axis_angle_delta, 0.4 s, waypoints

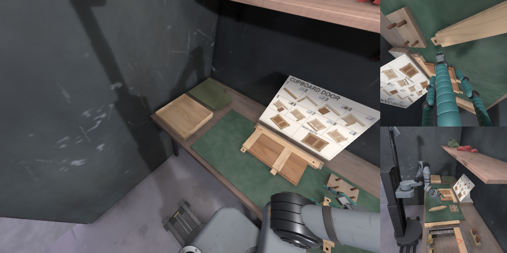R 490 -102 913, 56 31 -77, -66 -39 -64, 75. Base. Camera -8 221 1590, 43 43 -80, 71 -71 0

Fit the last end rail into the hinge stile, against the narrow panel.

position: -3.7 -7.0 -1.6; rotation: 0.11 -0.20 -0.97 16.4; gripper: 6.2
